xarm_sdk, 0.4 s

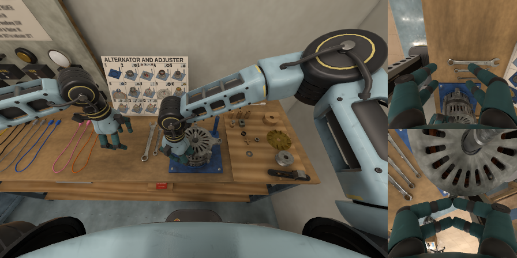R 331 62 109, -7 4 -100, -49 -87 0, 1, tips 19 -8 108, 19 9 108, -19 6 107, -19 -7 108. L 379 260 164, 1 0 -100, 100 0 1, 55, tips 19 35 132, 19 -36 131, -19 -35 131, -19 35 131. Base. Head 0 54. Camera 126 2 576, 58 0 -81, 0 -100 0
right.set_servo_cartesian([331.2, 62.4, 108.6, 179.8, 4.8, -29.5])
right.set_gripper_position(5)
right.move_thumb(18.6, -8.2, 108.1)
right.move_index(18.6, 8.6, 108.3)
right.move_middle(-18.6, 6.3, 107.3)
right.move_ring(-18.6, -6.6, 107.6)
left.set_servo_cartesian([379.0, 260.0, 163.6, 179.7, 0.1, 89.8])
left.set_gripper_position(417)
left.move_thumb(18.7, 35.5, 131.5)
left.move_index(18.6, -35.6, 131.3)
left.move_middle(-18.6, -35.2, 131.1)
left.move_ring(-18.6, 34.6, 131.1)
base.move(0.0, 0.0, 0.0)
head.move(0.1, 54.4)

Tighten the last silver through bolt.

right.set_servo_cartesian([333.9, 65.6, 107.3, 179.9, 4.9, -41.6])
right.set_gripper_position(0)
right.move_thumb(18.6, -4.2, 106.1)
right.move_index(18.6, 1.7, 103.4)
right.move_middle(-18.6, 1.1, 103.2)
right.move_ring(-18.6, -1.1, 103.2)
left.set_gripper_position(415)
left.move_thumb(18.7, 36.1, 131.4)
left.move_index(18.6, -35.5, 131.4)
left.move_middle(-18.6, -35.1, 131.3)
left.move_ring(-18.6, 34.3, 131.2)
base.move(-0.1, 0.1, 0.0)
head.move(0.0, 54.4)
